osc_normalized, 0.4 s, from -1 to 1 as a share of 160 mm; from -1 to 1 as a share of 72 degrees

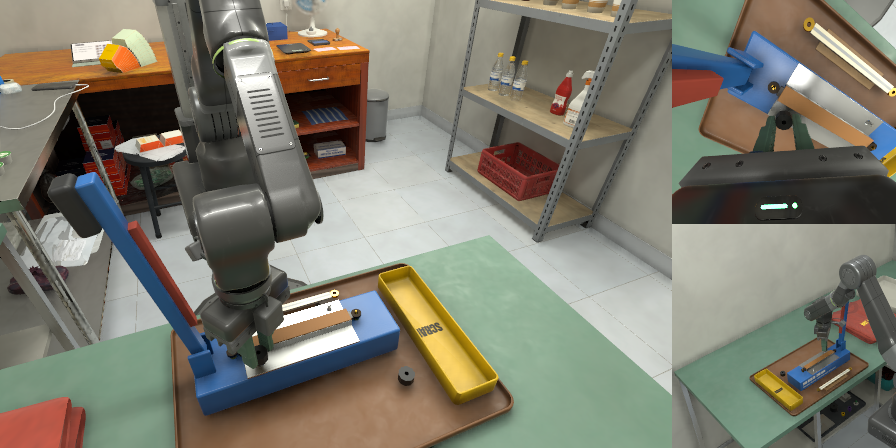R 576 -90 102, 0 0 -100, -53 85 0, 23. Base. Camera 928 -133 573, -73 35 -59, 44 90 -1

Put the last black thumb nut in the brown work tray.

[0.134, 0.174, 0.110, 0.000, 0.000, -0.163, 0.66, 0.000, 0.000, 0.000]
